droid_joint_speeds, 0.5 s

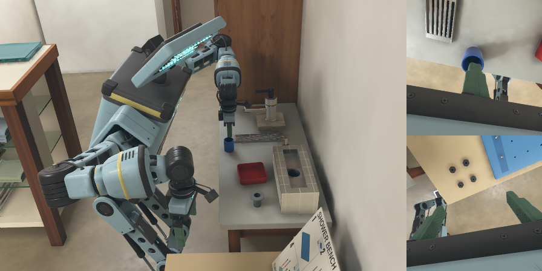R joints 72 111 -35 119 -71 96 -161, 299 -514 262, 0 0 -100, -6 -100 0, 110. L joints 128 59 -116 142 -97 76 -90, 319 232 87, -1 0 -100, 14 -99 0, 0. Torso joints 428. Base. Camera 545 -1333 1087, -18 83 -53, 98 17 -7

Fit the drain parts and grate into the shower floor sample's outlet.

[0.00, 0.00, 0.00, 0.00, 0.00, 0.00, 0.00, 0.00, -0.17, -0.01, -0.08, -0.02, -0.23, -0.09, 0.04, 0.83, 0.000, 0.000, 0.000, 0.000]
